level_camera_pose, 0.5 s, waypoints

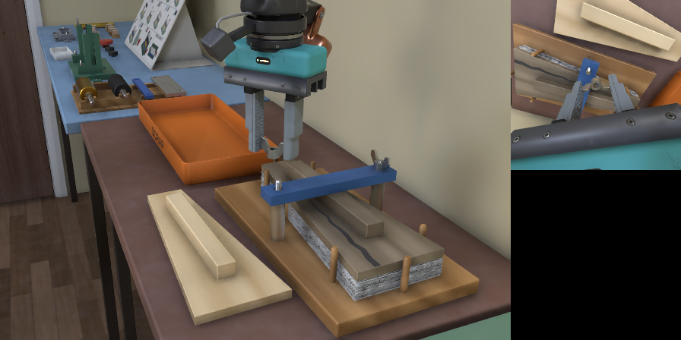R 22 246 639, 0 100 0, -83 0 55, 38. Camera 389, 0 40 92, 100 0 0
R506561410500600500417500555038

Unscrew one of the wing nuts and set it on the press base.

R496578433500600500442500582029
